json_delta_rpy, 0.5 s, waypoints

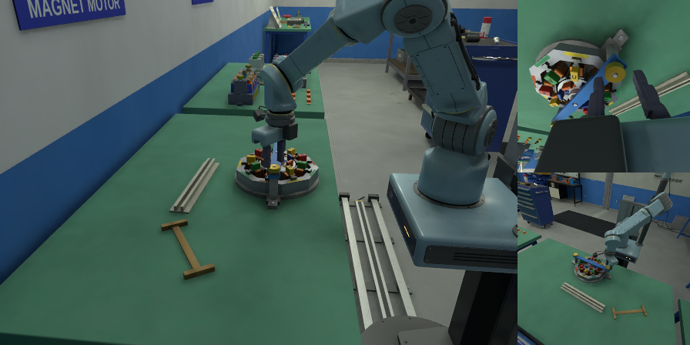R 490 34 121, 0 0 -100, 62 78 0, 38. Base. Camera 450 920 498, 9 -90 -43, -99 -10 1

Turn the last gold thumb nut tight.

{"arm": {"position": {"x": -0.4, "y": 0.0, "z": 87.0}, "rotation": {"roll": 0.0, "pitch": 0.0, "yaw": -0.1}, "grip": 0.69}, "base": {"forward": 0.0, "left": -0.1, "turn_left": 0.0}}
